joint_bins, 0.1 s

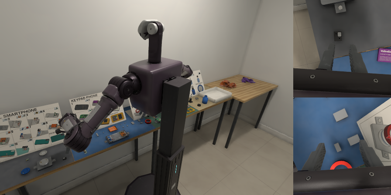R joints 23 73 -69 121 -31 -23 -125, 332 -192 875, 24 34 -91, 83 -56 0, 63. L joints -4 56 -15 99 -60 -56 -35, 408 432 863, 20 33 -92, 86 -51 0, 26. Torso joints 854. Base. Camera -496 679 1667, 59 -67 -45, -74 -67 2

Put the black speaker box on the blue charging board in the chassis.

128 128 128 128 128 128 128 145 130 126 125 120 136 127 126 61 128 128 128 128
